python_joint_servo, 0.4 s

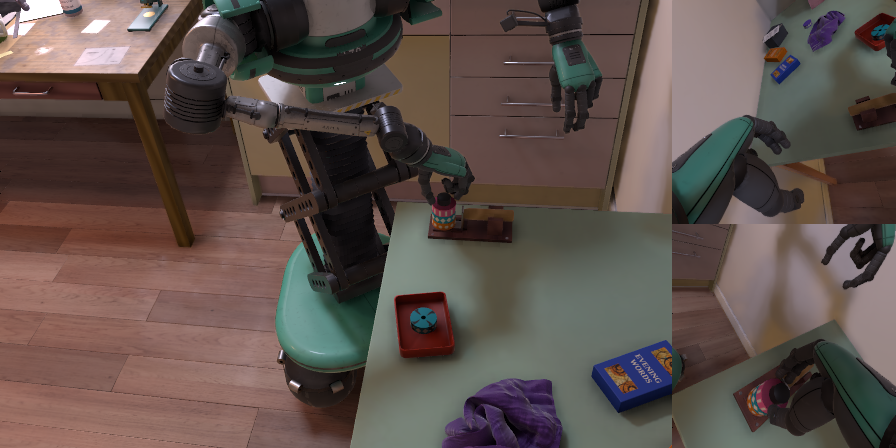R joints 109 32 -114 110 102 -34 -16, 412 44 85, 1 0 -100, 9 100 0, 35, tips 15 22 124, 24 71 126, 6 72 126, -10 40 66, -21 39 59. L joints 57 98 -47 133 78 -56 30, 426 300 179, 1 1 -100, -97 23 0, 54, tips 15 -12 124, 24 -81 126, 7 -81 125, -10 -40 66, -22 -39 60. Torso joints 235. Base. Camera 1336 -498 993, -70 24 -67, 41 91 -10
right.servo_j([1.898, 0.560, -1.985, 1.919, 1.782, -0.590, -0.273])
right.gripper.move(0.035)
right.move_thumb(0.015, 0.022, 0.124)
right.move_index(0.024, 0.071, 0.126)
right.move_middle(0.006, 0.072, 0.126)
right.move_ring(-0.010, 0.040, 0.066)
right.move_little(-0.021, 0.039, 0.059)
left.servo_j([1.001, 1.703, -0.819, 2.326, 1.356, -0.970, 0.517])
left.gripper.move(0.054)
left.move_thumb(0.015, -0.012, 0.124)
left.move_index(0.024, -0.081, 0.126)
left.move_middle(0.007, -0.081, 0.125)
left.move_ring(-0.010, -0.040, 0.066)
left.move_little(-0.022, -0.039, 0.060)
torso.move(0.235)
base.move(0.000, 0.000, 0.000)

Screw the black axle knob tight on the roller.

right.servo_j([1.635, 0.436, -1.682, 1.578, 2.104, -1.147, -1.238])
right.move_middle(0.006, 0.073, 0.125)
left.servo_j([1.002, 1.705, -0.818, 2.326, 1.358, -0.969, 0.515])
left.move_middle(0.006, -0.081, 0.125)
left.move_little(-0.021, -0.039, 0.060)
